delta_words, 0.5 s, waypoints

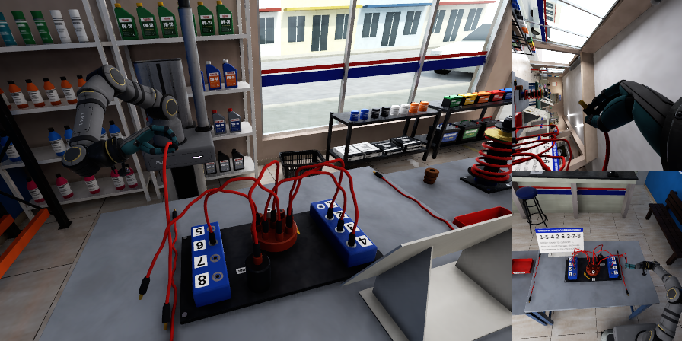R -225 234 578, 94 28 -17, 33 -70 64, 10, tips 13 28 104, 19 50 105, 3 50 105. Base. Camera 531, -2 48 88, 100 5 0

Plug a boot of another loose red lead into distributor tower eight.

R right 40 up 70 away 5 tipnear 16 cw 10 tipright 6 close 10t501522490i498485493m500492496 B501500500
